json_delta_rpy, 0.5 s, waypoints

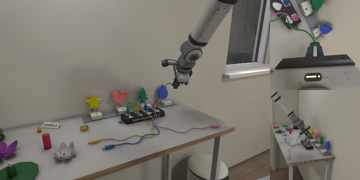R 676 2 154, 65 -11 -75, 73 -21 65, 11. Camera -40 432 339, 93 -28 -25, -29 -96 -2

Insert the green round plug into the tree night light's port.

{"arm": {"position": {"x": 51.2, "y": 82.2, "z": -6.6}, "rotation": {"roll": 32.4, "pitch": 2.3, "yaw": 3.4}, "grip": 0.00}}
